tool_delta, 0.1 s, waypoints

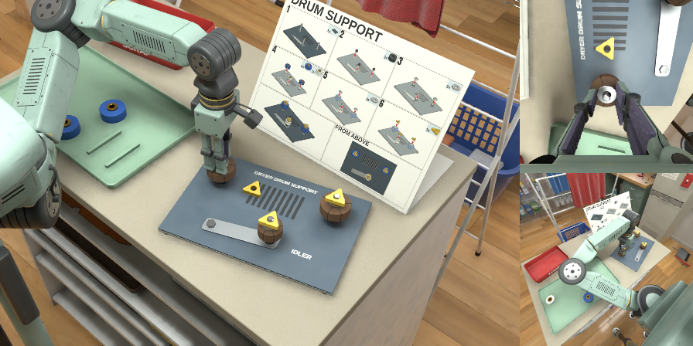R -74 902 887, 0 100 0, -40 0 -91, 30. Base. Camera 980, 0 73 68, 100 0 0

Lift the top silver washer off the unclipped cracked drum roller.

R499501480499500500490 B501500500
